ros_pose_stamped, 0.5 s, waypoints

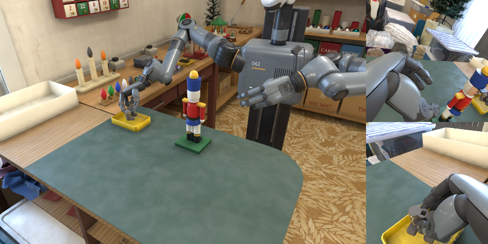R 453 -526 64, 57 25 -79, 38 -92 -1, 13, tips 17 29 123, 25 60 124, 6 58 125, -14 43 56. L 492 -21 246, -20 -82 -53, -97 24 -1, 36, tips 17 -20 123, 26 -73 125, 6 -73 124, -13 -41 66. Camera 1259 128 604, -77 -38 -51, -43 90 -1
right_pose: {position: {x: 0.4529, y: -0.5258, z: 0.0636}, orientation: {x: -0.927, y: -0.182, z: -0.320, w: 0.070}}
right_gripper: {position: 0.0133}
right_thumb: {thumb_x: 0.0167, thumb_y: 0.0294, thumb_z: 0.1229}
right_index: {index_x: 0.0247, index_y: 0.0602, index_z: 0.1243}
right_middle: {middle_x: 0.0056, middle_y: 0.0582, middle_z: 0.1246}
right_ring: {ring_x: -0.0136, ring_y: 0.0430, ring_z: 0.0563}
left_pose: {position: {x: 0.4925, y: -0.0205, z: 0.2457}, orientation: {x: 0.538, y: -0.691, z: 0.300, w: 0.379}}
left_gripper: {position: 0.0362}
left_thumb: {thumb_x: 0.0166, thumb_y: -0.0205, thumb_z: 0.1235}
left_index: {index_x: 0.0259, index_y: -0.0731, index_z: 0.1247}
left_middle: {middle_x: 0.0056, middle_y: -0.0732, middle_z: 0.1245}
left_ring: {ring_x: -0.0131, ring_y: -0.0405, ring_z: 0.0665}

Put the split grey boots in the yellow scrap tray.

right_pose: {position: {x: 0.4527, y: -0.5264, z: 0.0373}, orientation: {x: -0.927, y: -0.186, z: -0.318, w: 0.072}}
right_gripper: {position: 0.0000}
right_thumb: {thumb_x: 0.0167, thumb_y: 0.0324, thumb_z: 0.1229}
right_index: {index_x: 0.0247, index_y: 0.0592, index_z: 0.1243}
right_middle: {middle_x: 0.0056, middle_y: 0.0572, middle_z: 0.1246}
right_ring: {ring_x: -0.0134, ring_y: 0.0421, ring_z: 0.0563}
left_pose: {position: {x: 0.4930, y: -0.0205, z: 0.2454}, orientation: {x: 0.538, y: -0.691, z: 0.300, w: 0.379}}
left_gripper: {position: 0.0360}
left_thumb: {thumb_x: 0.0165, thumb_y: -0.0199, thumb_z: 0.1230}
left_index: {index_x: 0.0259, index_y: -0.0726, index_z: 0.1247}
left_middle: {middle_x: 0.0056, middle_y: -0.0728, middle_z: 0.1245}
left_ring: {ring_x: -0.0134, ring_y: -0.0406, ring_z: 0.0659}
